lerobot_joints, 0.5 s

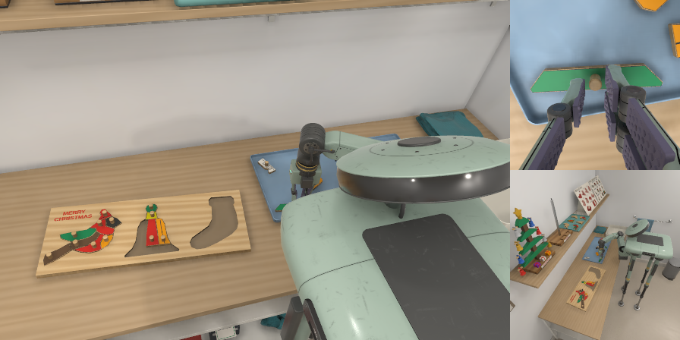R joints 76 100 -69 139 -68 96 78, 522 -24 52, 1 0 -100, -22 -97 0, 19. Torso joints 506. Base. Camera -183 368 976, 66 -22 -72, -26 -96 6
{"j1.pos": 76.4, "j2.pos": 99.9, "j3.pos": -69.3, "j4.pos": 138.6, "j5.pos": -68.2, "j6.pos": 95.5, "j7.pos": 78.0, "grip.pos": 16, "t1.pos": 505.8, "forward.pos": 0.0, "left.pos": 0.0, "turn_left.pos": 0.0}

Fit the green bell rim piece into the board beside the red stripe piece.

{"j1.pos": 76.3, "j2.pos": 97.9, "j3.pos": -72.7, "j4.pos": 140.0, "j5.pos": -71.9, "j6.pos": 94.5, "j7.pos": 78.5, "grip.pos": 16, "t1.pos": 505.3, "forward.pos": 0.0, "left.pos": 0.0, "turn_left.pos": 0.0}
